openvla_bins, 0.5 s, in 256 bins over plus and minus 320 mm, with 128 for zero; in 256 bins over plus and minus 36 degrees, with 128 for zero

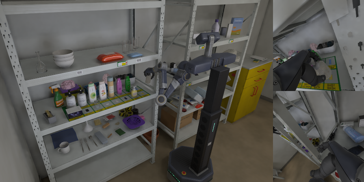R 667 -243 2125, -45 81 -37, -79 -17 59, 73, tips 15 3 124, 24 91 126, 6 91 125, -10 41 66, -21 39 59. L 121 -142 1830, -12 69 72, 79 51 -35, 44, tips 17 -15 124, 24 -75 125, 7 -75 125, -10 -43 56, -22 -41 51. Base. Camera 942, 0 -88 -47

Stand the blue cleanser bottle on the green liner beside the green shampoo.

126 127 137 132 136 126 198 128 127 128 128 128 128 128 128 128 128 128 128 128 128 128 128 128 128 128 128 128 79 128 128 128 128 128 128 128 128 128 128 128 128 128 128 128 128 128 128
